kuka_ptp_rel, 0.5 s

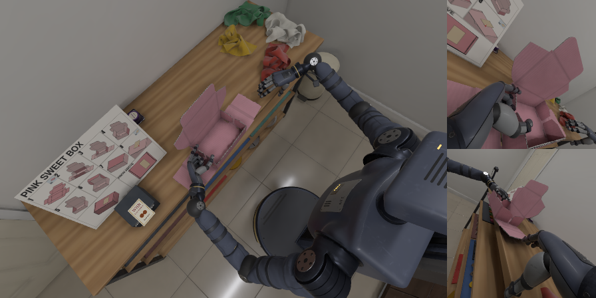R joints 25 44 -3 89 96 -75 -54, 557 -298 899, 21 37 -90, 45 78 43, 96, tips 15 -12 123, 21 105 125, 4 107 125, -13 106 121, -28 105 102. L joints 16 23 -5 99 84 -49 36, 581 133 929, 7 -99 -11, -100 -8 6, 38, tips 18 -20 124, 20 -103 125, 6 -43 74, -10 -40 66, -21 -39 59. Torso joints 630. Base. Camera 310 287 1749, 26 -25 -93, -76 -65 -4

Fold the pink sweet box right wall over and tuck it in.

R: PTP_REL {A1 -0.59, A2 -3.02, A3 -2.56, A4 1.14, A5 -3.21, A6 3.08, A7 0.79}
L: PTP_REL {A1 -0.03, A2 0.01, A3 -0.03, A4 0.12, A5 -0.10, A6 0.03, A7 0.10}
L: GRIP(38.7)
